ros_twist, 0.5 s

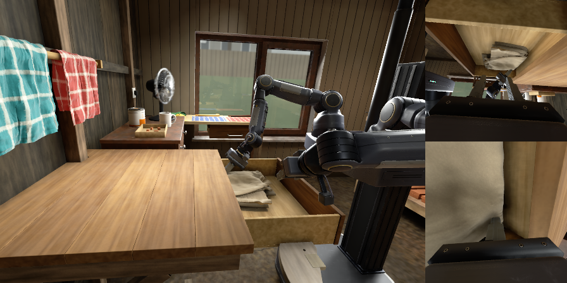R 593 -143 714, 61 -1 -79, 79 0 61, 0. L 463 250 887, 0 -77 -64, 100 0 1, 45. Base. Camera 761 783 1156, -10 -95 -28, -99 10 4

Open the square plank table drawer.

right_twist: {linear: {x: -0.002, y: 0.000, z: -0.023}, angular: {x: 0.00, y: 0.00, z: 0.00}}
right_gripper: {position: 0.000}
left_twist: {linear: {x: 0.000, y: 0.000, z: 0.000}, angular: {x: 0.00, y: 0.00, z: 0.00}}
left_gripper: {position: 0.045}
cmd_vel: {linear: {x: 0.000, y: 0.000}, angular: {z: 0.000}}
